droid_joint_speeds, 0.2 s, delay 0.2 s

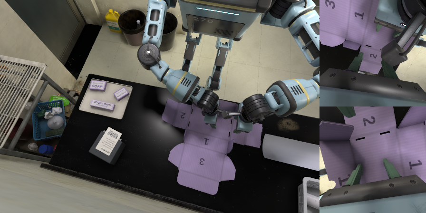R joints 100 1 -94 73 80 -62 -19, 493 125 17, 0 35 -94, 100 1 0, 60. L joints 110 41 -87 99 83 -88 -28, 524 206 113, 0 0 -100, -100 -8 0, 54. Torso joints 388. Base. Camera 845 -8 941, -35 -16 -92, -28 96 -5

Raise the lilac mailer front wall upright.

[0.00, -0.01, 0.00, 0.00, 0.00, 0.00, 0.01, 0.45, -0.17, -0.25, -0.01, -0.57, -0.10, 0.16, -0.19, 0.01, 0.000, 0.000, 0.000, 0.00]
